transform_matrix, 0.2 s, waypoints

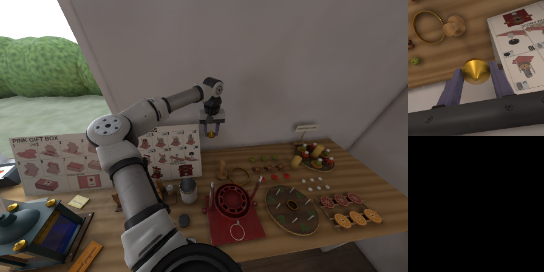R 769 -109 271, 2 -1 -100, 5 100 -1, 42. Base. Head -7 39. Camera 255 -10 676, 77 -9 -63, -12 -99 0
matrix: -0.998 0.051 0.020 0.769 0.051 0.999 -0.012 -0.109 -0.021 -0.011 -1.000 0.271; gripper: 0.042
base: 0.000 0.000 0.000
head: -0.122 0.679

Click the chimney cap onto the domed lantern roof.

matrix: -0.999 -0.045 0.012 0.728 -0.045 0.999 -0.009 -0.011 -0.012 -0.010 -1.000 0.276; gripper: 0.032
head: -0.124 0.679
